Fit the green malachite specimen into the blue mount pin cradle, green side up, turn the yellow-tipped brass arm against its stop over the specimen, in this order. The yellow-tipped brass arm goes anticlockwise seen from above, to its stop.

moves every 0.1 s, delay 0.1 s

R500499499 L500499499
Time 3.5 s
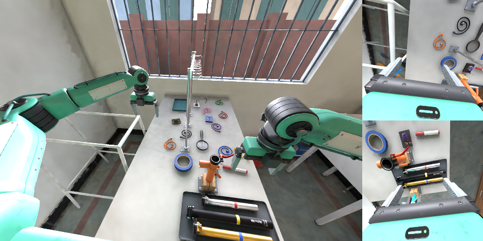C539 R559595304500600500599500488110e646563283 L452600386500600500599500489110e384557323

L499499499
L498499498 B500500499
L496499497500499500500 B500500497
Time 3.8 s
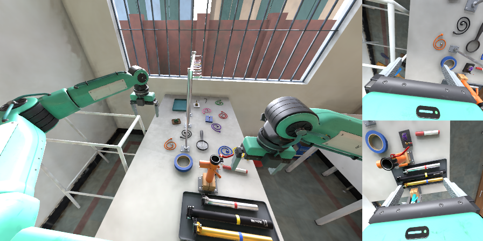C539 R559595304500600500599500488110e646563282 L452600386500600500599500489110e384557323

L494499497 B500500495
L493499497500499500500 B500500494
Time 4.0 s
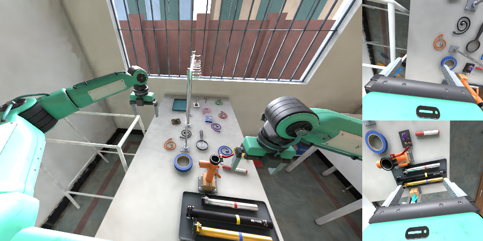C539 R559595304500600500599500488110e646563282 L451600385500600500600500490110e383557323

L491499496500498500500 B501500493
L489499495 B501500491
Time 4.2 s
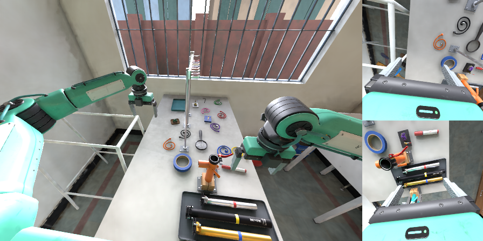C539 R559595304500600500599500488110e646563282 L450600385500600500600500491110e382557322

L487499495500498500500 B501500489
L486499494500498500500 B500500488
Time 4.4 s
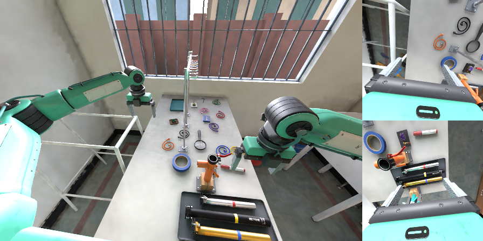C539 R559595304500600500599500488110e647563282 L447600384500600500600500492110e380558320

L484499493500497500500 B500500487
L483499492500497500500 B501500486
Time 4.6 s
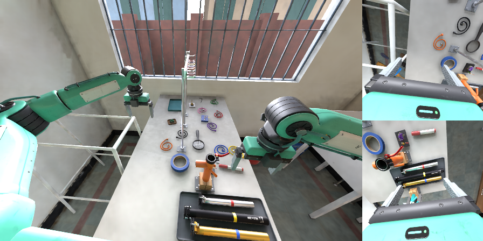C539 R559595304500600500599500488110e647563282 L444600383500600500600500494110e377558318

L482499491500497500500 B501500485
L481500492500497500500 B501500483
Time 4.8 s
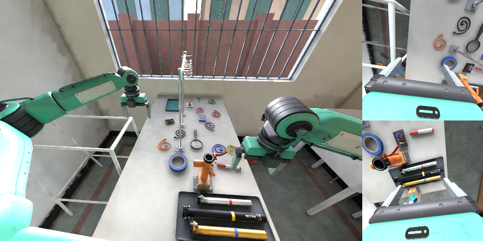C539 R559595304500600500599500488110e647563282 L440600382500600500600500496110e374558316

L479499490500496500500 B501499482
L478498489500496500500 B501499481
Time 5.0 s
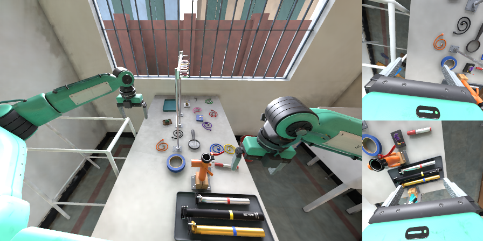C539 R559595304500600500599500488110e647563282 L436600380501600500600499499110e371559313

L477499488500496500500 B501500481
L476499488500496500500e484498483 B501500479
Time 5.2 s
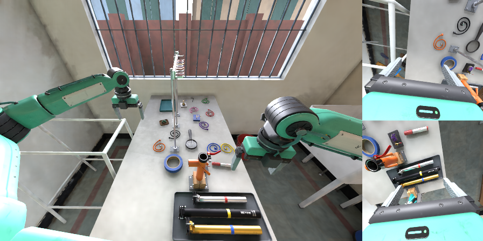C539 R559595304500600500599500488110e647563282 L431600378501600500600499502110e367559310

L475499487500496500500 B501500478
L476499486500495500500 B501500478
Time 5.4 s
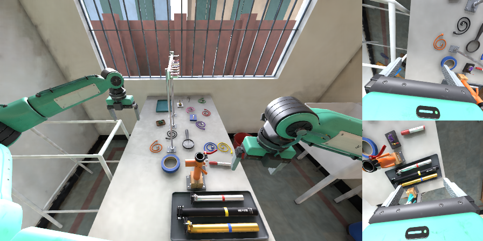C539 R559595304500600500599500488110e647563281 L426600375501600500600499505110e364558306

L475499485500495500500 B501500478
L474499485500495500500 B501500477
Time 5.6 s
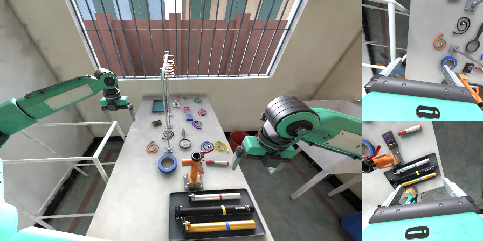C539 R559595304500600500599500488110e647563281 L421600372501600500600499509110e360558301

L474499484500495501500 B501500476
L474499483500495501500 B501500475
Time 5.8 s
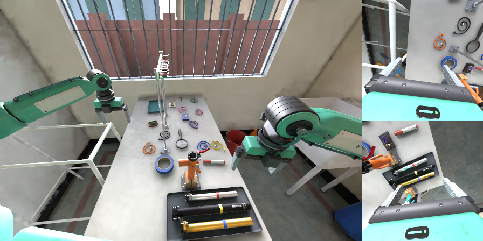C539 R559595304500600500599500488110e647563281 L415600369501600501599499512110e357559297

L474499482500495500500 B501499475
L474499482500495500500 B502499475
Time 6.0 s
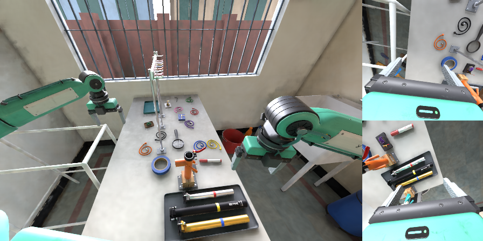C539 R559595304500600500599500488110e647563281 L409600366500600501599500516110e354559291

L474499481499495500500 B502500475
L475499481499495500500 B501500475
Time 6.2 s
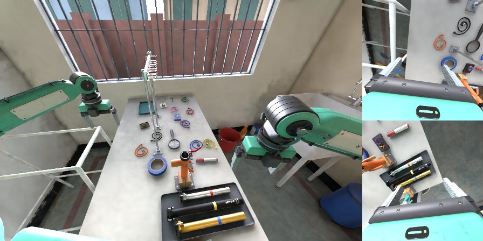C539 R559595304500600500599500488110e647563282 L403600362500600501598500520110e350560286

L475499480500495500500 B501500475
L475499479500495500500 B501500475
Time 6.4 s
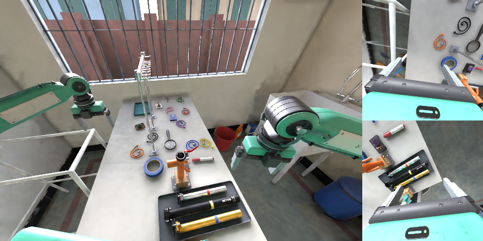C539 R559595304500600500599500488110e647563281 L398600358500600500597500524110e348560280

L476499480500495500500 B501500475
L477499480500495500500 B501500476
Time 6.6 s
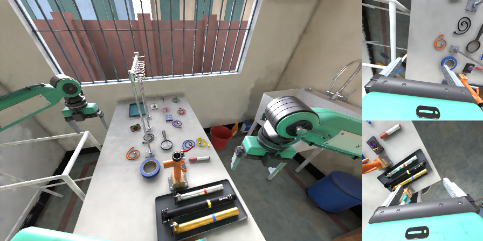C539 R559595304500600500599500488110e647563282 L392600354500600500596500527110e346560274

L478498479500495500500 B502500476
L479499479500496500500 B502500476
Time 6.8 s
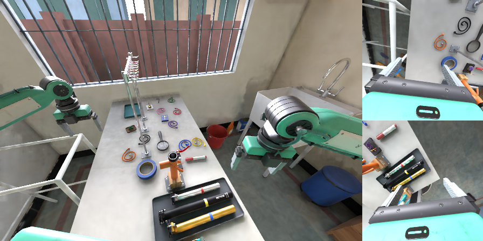C539 R559595304500600500599500488110e647563282 L387600349500600500595499531110e344560268

L480499480500496500500 B501499477
L480499480500495500500 B501499478
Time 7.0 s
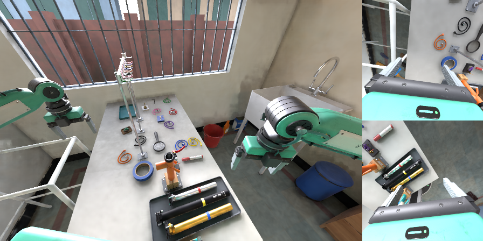C539 R559595304500600500599500488110e647563282 L383600345501600501594499534110e342561262

L481498479500495500500 B501500478
L483499480500496500500 B501500479
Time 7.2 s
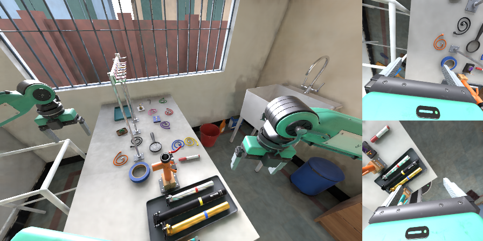C539 R559595304500600500599500488110e647563282 L378600341501600501593499537110e341561257

L483499481499496500500 B501500480
L485499482499496500500 B501500481
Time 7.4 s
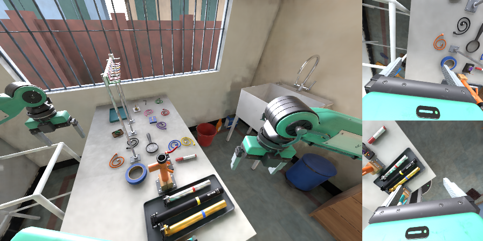C539 R559595304500600500599500488110e647563282 L375600337501600501592499540110e340561251

L486499483500497501500 B501500482
L487499483500497501500 B501500484
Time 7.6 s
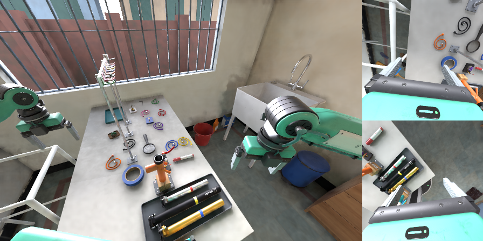C539 R559595304500600500599500488110e647563282 L371600333501600500590499543110e340561247

L488498484500497500500 B501500485
L489499485500497500500 B500500485
